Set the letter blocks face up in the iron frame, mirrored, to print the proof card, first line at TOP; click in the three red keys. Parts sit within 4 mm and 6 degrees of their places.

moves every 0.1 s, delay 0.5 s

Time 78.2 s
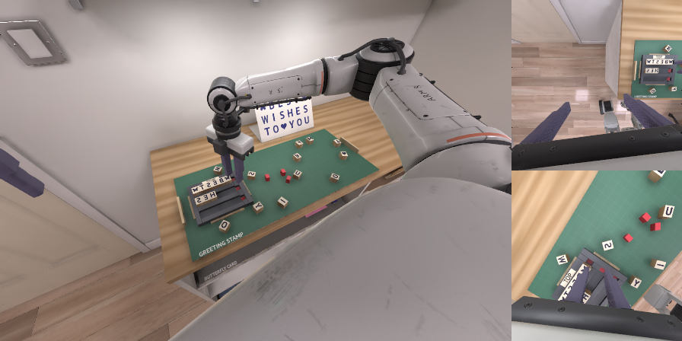C547 R487608345500600500588500452036e561529338 L406552277500600500581500558128e385503207

hold
R500500500500500500500
hold
hold
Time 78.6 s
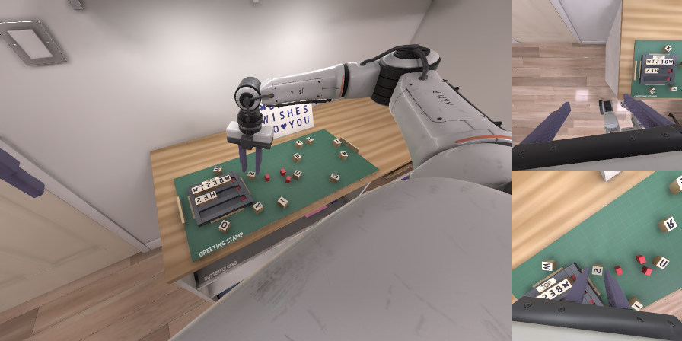C547 R496613353500600499597500477036e568531337 L406552277500600500581500558128e386503207

hold
R500507499
R500514499
R500512500
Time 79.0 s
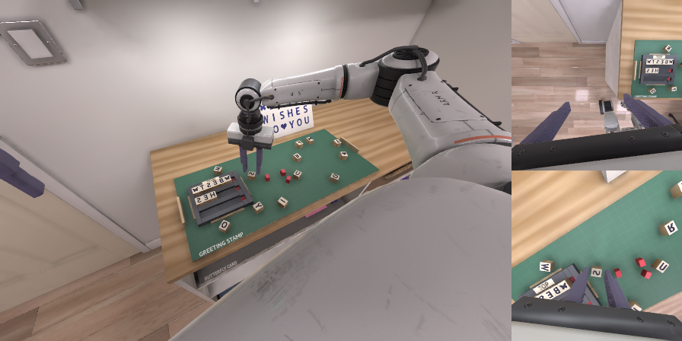C547 R496613353500600500598500478036e568531337 L406552277500600500581500558128e386503207

R500506501500500500485
hold
hold
hold
hold
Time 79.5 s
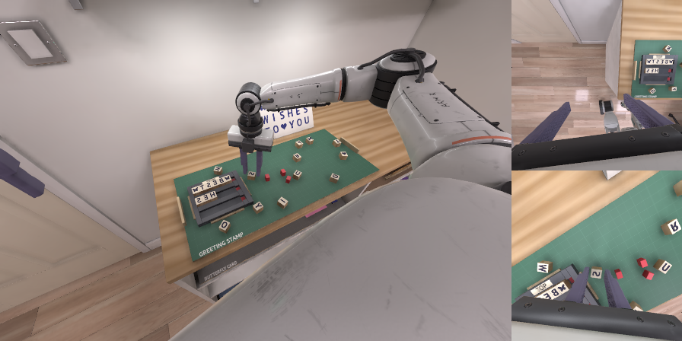C547 R496617353500600500598500478036e568532338 L406552277500600500581500558128e386503207

hold
R500497500
R500479500
R498463498500502500500
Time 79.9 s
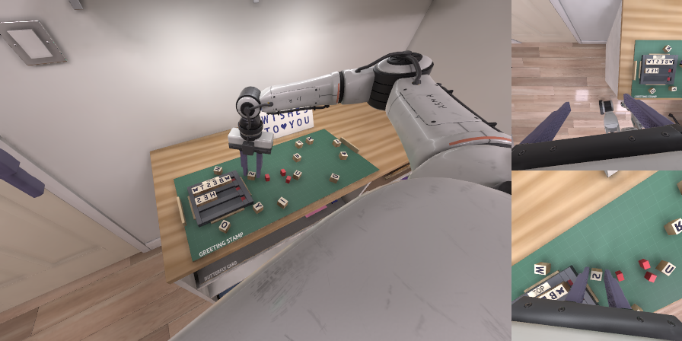C547 R496618353500600500598500478026e568533338 L406552277500600500581500558128e386503207

R488472490500512500500
R477491480500523500500
R468500472500532500500e470494504
R464500468500537500500e466492503
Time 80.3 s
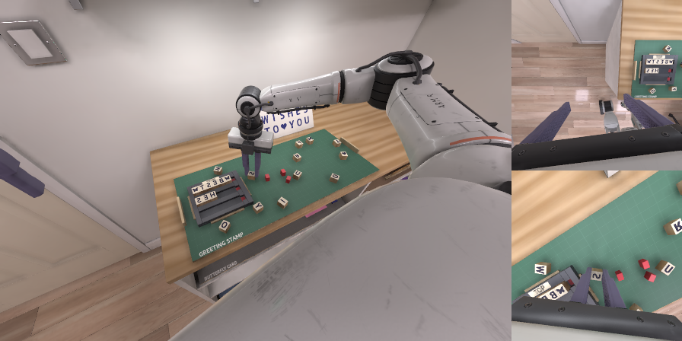C547 R496614353500600500598500478025e568531337 L406552277500600500581500558128e386503207

R464499468500537500500
R467501472500533500500
R476504479499525501500
R485506486499516501500
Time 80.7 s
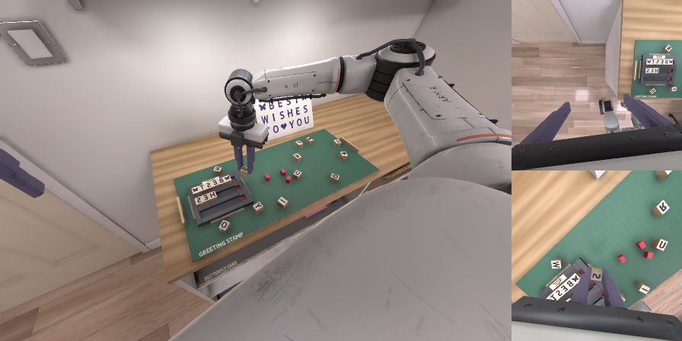C547 R487607345500600500586500449025e561528338 L406552277500600500581500558128e386503207

R493504493500508501500
R498502498500503500500
hold
hold
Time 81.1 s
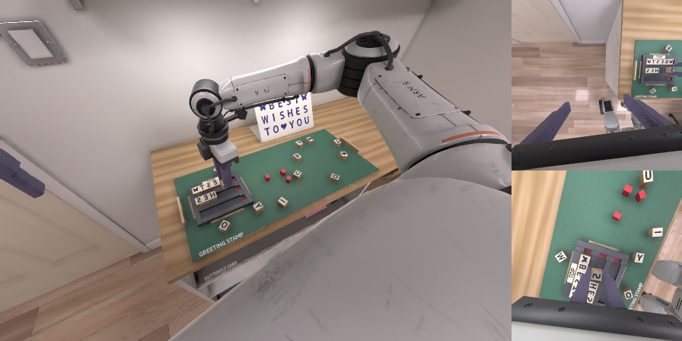C547 R474608333500600500552500415025e547526339 L406552277500600500581500558128e386503207

hold
R500508500
R500515501
R499515500
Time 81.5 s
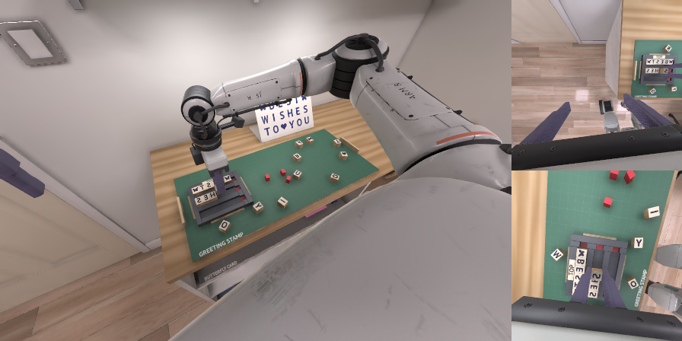C547 R472609331500600500545500411025e545527338 L406552277500600500581500558128e386503207

R499511499
R499508499
R498505500500500500510
R498503500500500500507
hold
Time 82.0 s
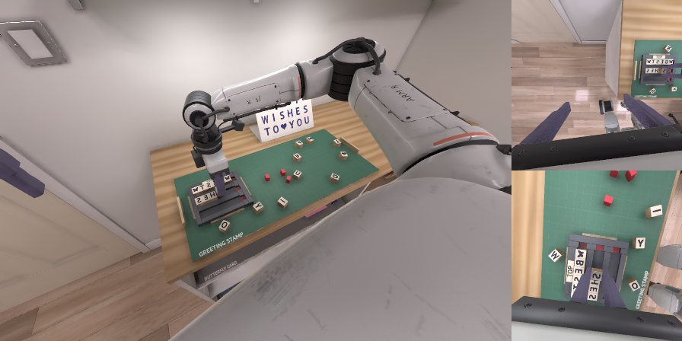C547 R472613331500600500545500411025e544529339 L406552277500600500581500558128e386503207

hold
hold
hold
hold
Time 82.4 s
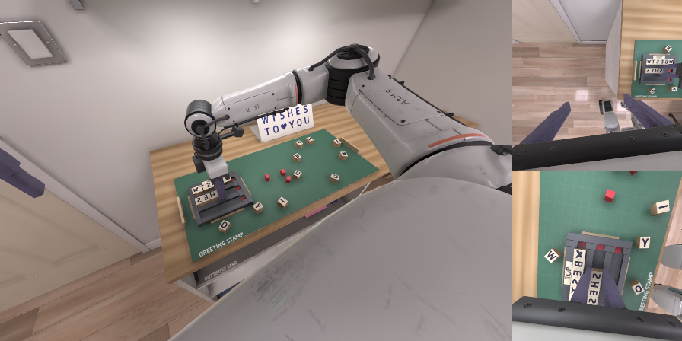C547 R471616331500600500545500411025e543531339 L406552277500600500581500558128e386503207

hold
R500485500
R503472499500500500504
R518479498500497500500
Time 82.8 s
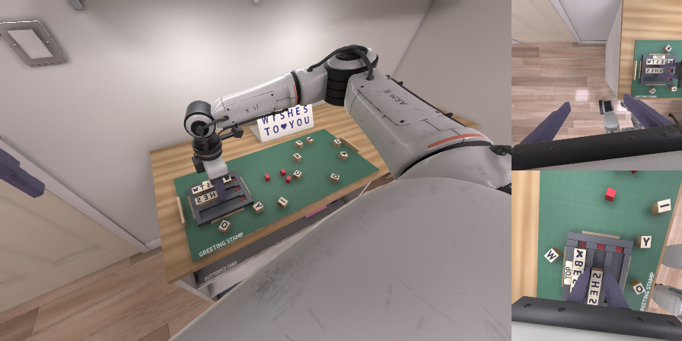C547 R471616331500600500545500411032e543531339 L406552277500600500581500558128e386503207

R535493496500493500500
R549500494500489500500
R556500493500488500500e554497494
R558500492500488499500
R558500492499488499500
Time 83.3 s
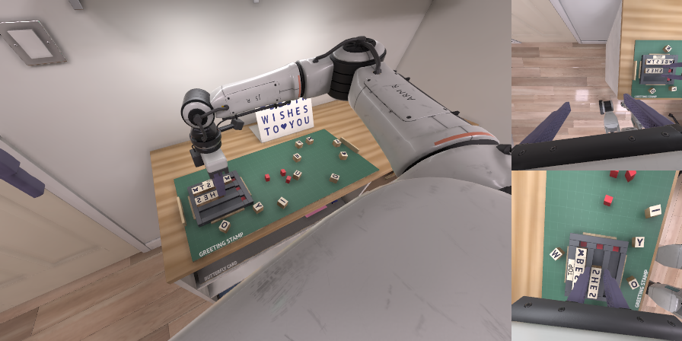C547 R474608331500600500547500412034e548527339 L406552277500600500581500558128e386503207

R555500493499488499500
R550502494500489499500
R537510495500492499500
R524516497500495499500
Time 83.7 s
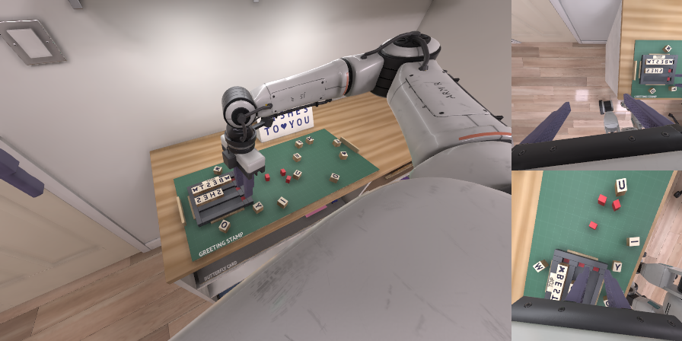C547 R497608328499600501561501421036e571526336 L406552277500600500581500558128e386503207

R512512499
R504504500
hold
R500501500
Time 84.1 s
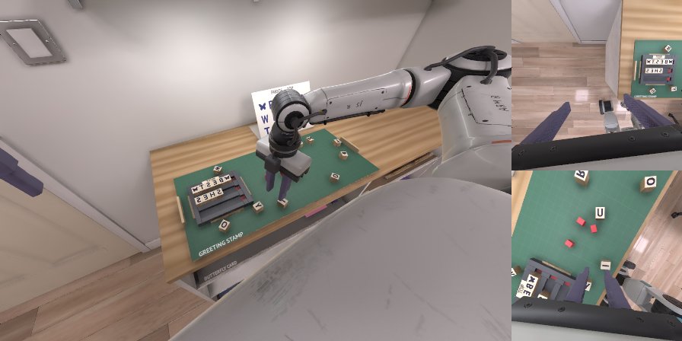C547 R518609325499600500573501432036e593531327 L406551277500600500581500558128e386503207

hold
R500500500
hold
hold
R500507500500499500500
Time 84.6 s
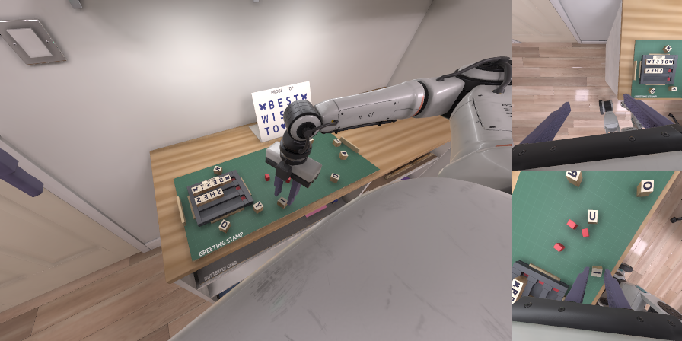C547 R522612324500600500574501433036e596532326 L406552277500600500581500558128e386503207

R500514500
R500512500
R500506500500500500485
hold
hold
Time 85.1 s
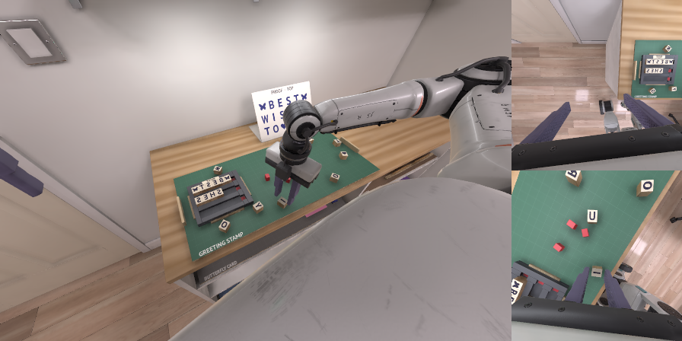C547 R522614324500600500575500434036e596532326 L406552277500600500581500558128e386502207

hold
hold
hold
R500497500
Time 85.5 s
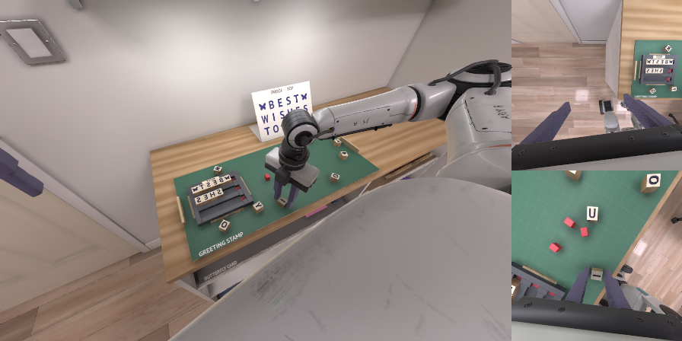C547 R522617324500600500575500434036e595533326 L406552277500600500581500558128e386502207

R500479500
R497463500e502486498
R485473503499503500500e484486508
R469491506499507499500
R457500509500511499500
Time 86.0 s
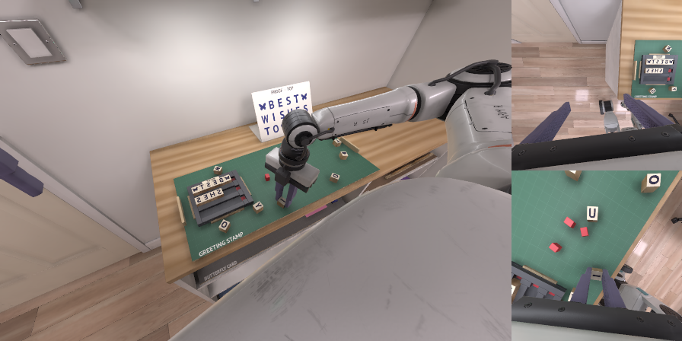C547 R522617324500600500575500434025e595533326 L406552277500600500581500558128e386503207

R450500511500512500500
R448500511500513501500
R449500511501513501500
R451500510501512501500e454496508
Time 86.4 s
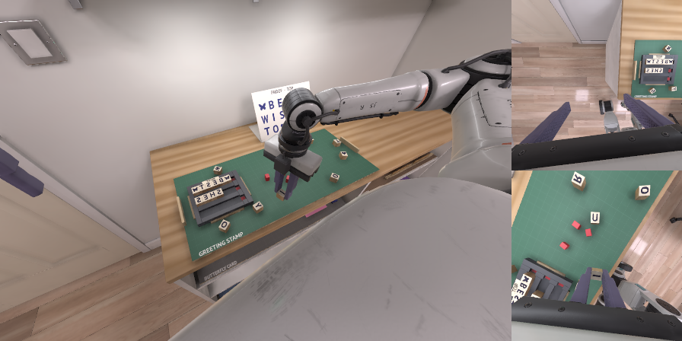C547 R517607326500600500573500431025e588529330 L406552277500600500581500558128e385503207

R456501509501510501500e459496504
R467504507501508501500
R479506505500505501500
R490504503500502501500
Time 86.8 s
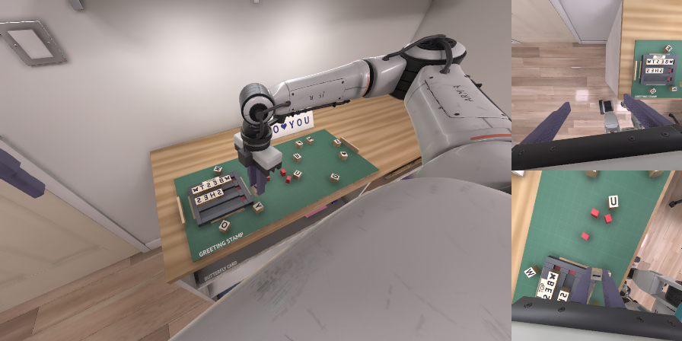C547 R495607330501600499558499419025e565526338 L406552277500600500581500558128e386503207

hold
hold
hold
R500500501
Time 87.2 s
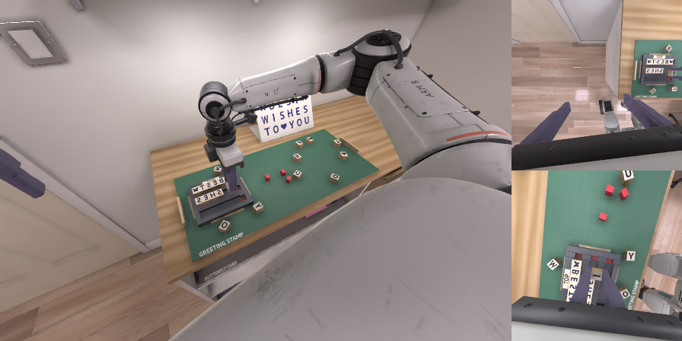C547 R478608333501600500546499411025e551526339 L406552277500600500581500558128e386503207

hold
hold
hold
R500508500
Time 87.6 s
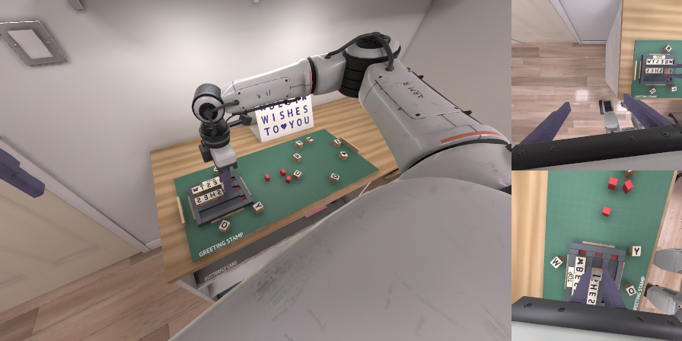C547 R477609334500600500546500411025e550526339 L406552277500600500581500558128e386503207

R501516500500501500500
R500516499
R499512499
R498508499
R498505499500500500510
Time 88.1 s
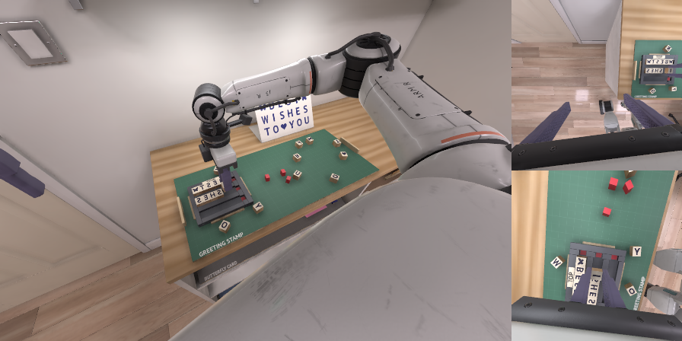C547 R476609334500600500546500411025e550527339 L406552277500600500581500558128e386503207

R498502499500500500507
hold
R500500500
hold
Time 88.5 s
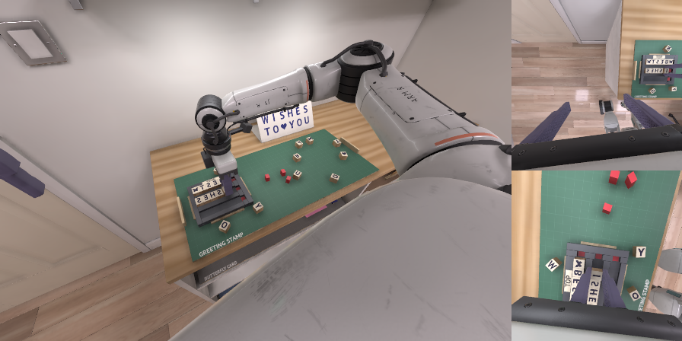C547 R476615334500600500545500411025e549530339 L406552277500600500581500558128e386503207

hold
hold
hold
hold
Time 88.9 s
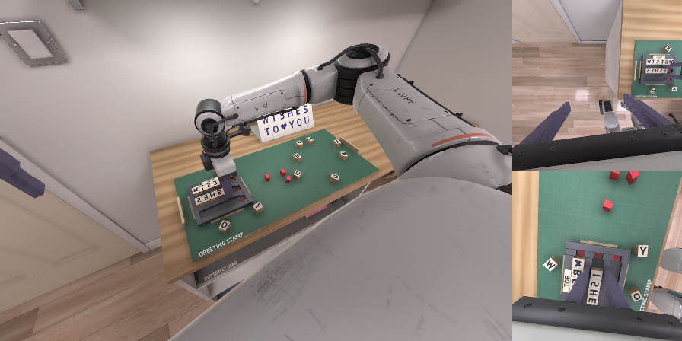C547 R476616333500600500545500411035e548530339 L406552277500600500581500558128e386503207

R500485500
R499473502500498500504
R494479511500488500500
R490493523500476500500
R486500532500467500500
R484501536500463500500
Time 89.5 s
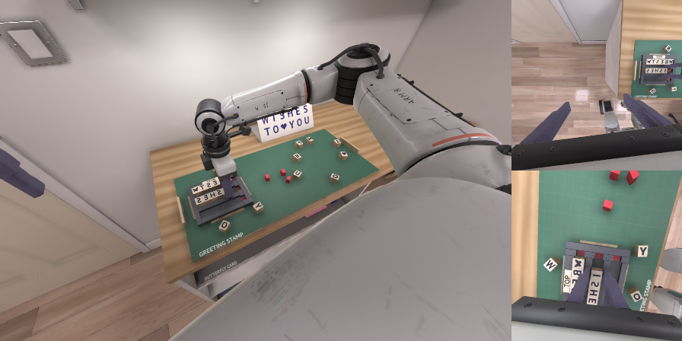C547 R476616333500600500545500411032e549529339 L406552277500600500581500558128e386503207

R484501533500465500500
R486502529501469501500
R490505523501477501500
R493510516501484500500
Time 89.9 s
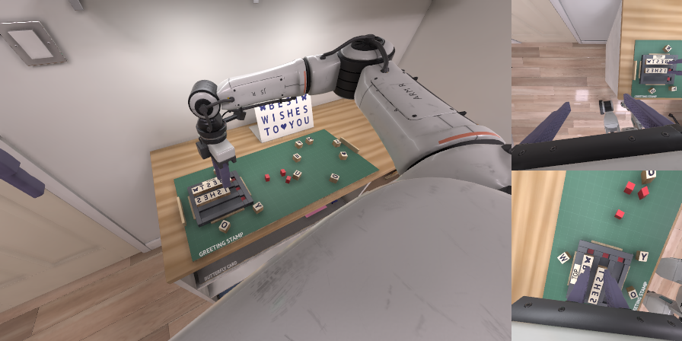C547 R473608340500600500566500425032e546528339 L406552277500600500581500558128e386503207

R495511509501490500500
R498508504
R500505502500499501500
R500502501
